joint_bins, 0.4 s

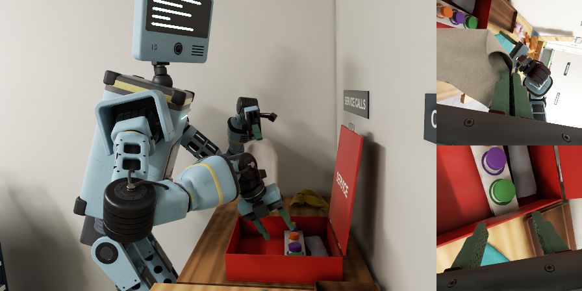R joints 29 69 -23 135 50 -72 -29, 409 -315 911, 46 14 -88, 88 -20 43, 60. L joints 59 5 -25 125 66 -95 71, 396 -39 1120, 11 -86 -49, -8 -50 86, 3. Torso joints 460. Base. Camera 285 -1179 1285, -2 99 -16, 100 1 -6

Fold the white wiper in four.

127 129 128 128 128 129 128 140 128 127 126 130 126 129 129 13 128 128 128 128
